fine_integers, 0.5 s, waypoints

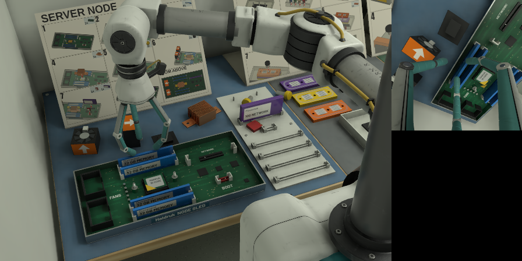R 556 139 899, 0 0 -100, -100 -1 0, 47, tips 0 -30 199, 26 15 200, -26 15 200. Camera -167 242 1575, 71 -23 -66, -33 -94 -2
55607,13929,89883,-22328,22041,-8,4746,0,-3005,19925,2619,1499,19980,-2597,1535,19960

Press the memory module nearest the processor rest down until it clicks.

55547,13857,88633,-22386,22098,-37,4752,0,-3011,19922,2567,1494,19969,-2587,1479,19950
